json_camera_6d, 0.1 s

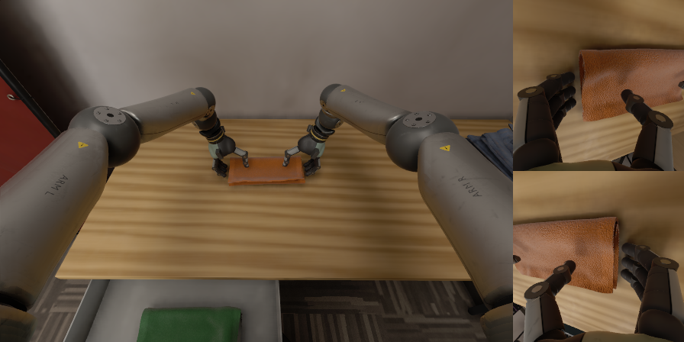R 151 -20 848, -32 62 71, 95 21 24, 70, tips 0 -45 145, 23 43 147, 0 43 147, -23 43 146. L -81 -16 846, 32 62 71, 95 -21 -24, 70, tips 0 45 145, 23 -43 147, 0 -43 147, -23 -43 147. Base. Head 0 49. Camera 1442, 0 -66 -75
{"right": {"position": [0.151, -0.020, 0.848], "rotation": [-0.001, -0.755, 0.656, 0.948, 0.209, 0.241], "gripper": 0.070, "thumb": [0.000, -0.045, 0.145], "index": [0.023, 0.043, 0.147], "middle": [0.000, 0.043, 0.147], "ring": [-0.023, 0.043, 0.146]}, "left": {"position": [-0.081, -0.016, 0.846], "rotation": [0.000, -0.755, 0.655, 0.946, -0.212, -0.245], "gripper": 0.070, "thumb": [0.000, 0.045, 0.145], "index": [0.023, -0.043, 0.147], "middle": [0.000, -0.043, 0.147], "ring": [-0.023, -0.043, 0.147]}, "base": [0.000, 0.000, 0.000], "head": [0.001, 0.850]}

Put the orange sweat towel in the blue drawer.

{"right": {"position": [0.151, -0.019, 0.848], "rotation": [-0.002, -0.754, 0.656, 0.948, 0.209, 0.242], "gripper": 0.071, "thumb": [0.000, -0.045, 0.146], "index": [0.023, 0.043, 0.147], "middle": [0.000, 0.044, 0.147], "ring": [-0.023, 0.043, 0.147]}, "left": {"position": [-0.081, -0.015, 0.846], "rotation": [0.000, -0.755, 0.655, 0.946, -0.212, -0.245], "gripper": 0.071, "thumb": [0.000, 0.046, 0.145], "index": [0.023, -0.043, 0.146], "middle": [0.000, -0.044, 0.147], "ring": [-0.023, -0.043, 0.147]}, "base": [0.000, 0.000, 0.000], "head": [0.001, 0.852]}
